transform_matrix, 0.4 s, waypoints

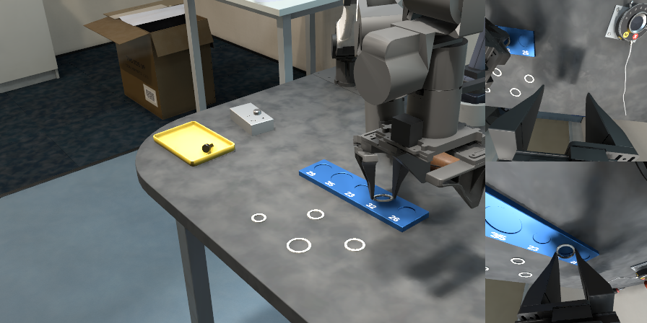R 355 136 25, 21 34 -92, -84 54 0, 31. L 398 297 128, 4 2 -100, -2 100 2, 75. Camera 926 735 535, -42 -77 -48, -86 51 -7
right matrix: -0.499 -0.840 0.215 0.355 -0.769 0.543 0.337 0.136 -0.400 0.003 -0.917 0.025; gripper: 0.031
left matrix: -0.999 -0.017 0.040 0.398 -0.017 1.000 0.017 0.297 -0.040 0.016 -0.999 0.128; gripper: 0.075

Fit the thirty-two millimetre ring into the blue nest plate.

right matrix: -0.499 -0.840 0.215 0.351 -0.769 0.543 0.337 0.133 -0.400 0.003 -0.917 0.027; gripper: 0.029
left matrix: -0.999 -0.017 0.040 0.398 -0.016 1.000 0.017 0.297 -0.040 0.016 -0.999 0.128
